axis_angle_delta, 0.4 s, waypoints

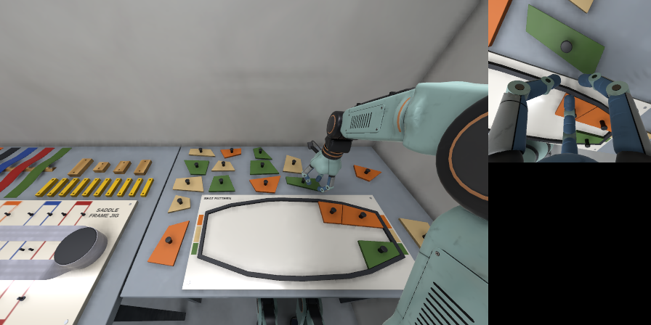R 440 -61 67, -1 0 -100, -17 -99 0, 31, tips 0 -23 147, 20 11 147, -21 12 147. Base. Head 0 46. Camera 67 210 562, 70 0 -72, 0 -100 0

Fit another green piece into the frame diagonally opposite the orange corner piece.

position: 4.6 2.2 -1.1; rotation: -0.01 -0.07 1.00 9.0; gripper: 3.1; thumb: 0.0 0.0 0.0; index: 0.0 0.0 0.0; middle: 0.0 0.0 0.0
base: 0.0 0.0 0.0
